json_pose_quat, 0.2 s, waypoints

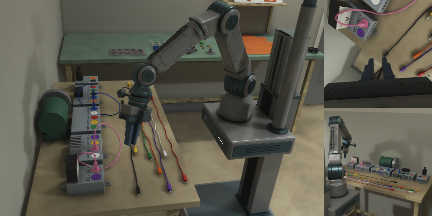R 585 312 962, 23 31 -92, -74 -56 -37, 19. Base. Camera 715 1209 1580, -22 -85 -48, -97 22 5
{"arm": {"position": [0.585, 0.312, 0.962], "rotation": [0.191, -0.882, 0.429, -0.037], "gripper": 0.019}, "base": [0.000, 0.000, 0.000]}

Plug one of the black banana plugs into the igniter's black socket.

{"arm": {"position": [0.571, 0.318, 0.946], "rotation": [0.218, -0.851, 0.478, 0.025]}}
